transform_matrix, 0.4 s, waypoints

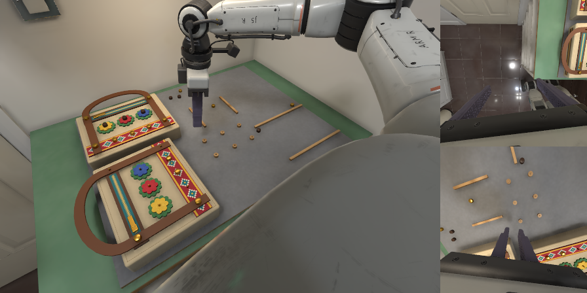R 523 -311 86, 4 7 -100, -82 57 1, 26. L 380 300 247, 0 0 -100, 0 -100 0, 128. Base. Head -41 48. Camera 129 -52 488, 50 -44 -75, -66 -75 0
right matrix: -0.567 -0.823 0.040 0.523 -0.820 0.568 0.070 -0.311 -0.081 0.007 -0.997 0.086; gripper: 0.026
left matrix: 1.000 0.000 0.000 0.380 0.000 -1.000 0.000 0.300 0.000 0.000 -1.000 0.247; gripper: 0.128
base: 0.000 0.000 0.000
head: -0.724 0.842

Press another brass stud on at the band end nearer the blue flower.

right matrix: -0.795 -0.600 0.092 0.608 -0.596 0.800 0.070 -0.440 -0.116 0.001 -0.993 0.058
left matrix: 1.000 0.000 0.000 0.381 0.000 -1.000 0.000 0.300 0.000 0.000 -1.000 0.247
head: -0.722 0.841
